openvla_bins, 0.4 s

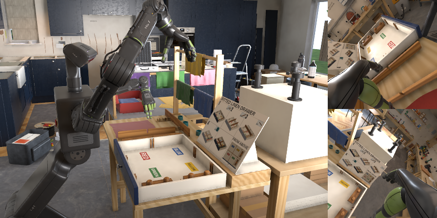R 53 -201 1152, -1 96 28, 93 -10 36, 96, tips 15 -12 123, 21 106 124, 4 106 125, -13 107 122, -28 104 102. L -108 35 1859, 7 95 30, -27 -27 92, 96, tips 15 12 123, 23 -106 124, 6 -106 125, -10 -40 66, -21 -39 60. Base. Camera 717, 0 -96 -28

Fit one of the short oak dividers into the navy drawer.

128 128 128 128 128 128 255 128 128 128 128 128 128 128 128 128 128 128 128 128 128 128 114 133 133 125 127 138 255 128 128 128 128 128 128 128 128 128 128 128 128 128 128 128 128 128 128
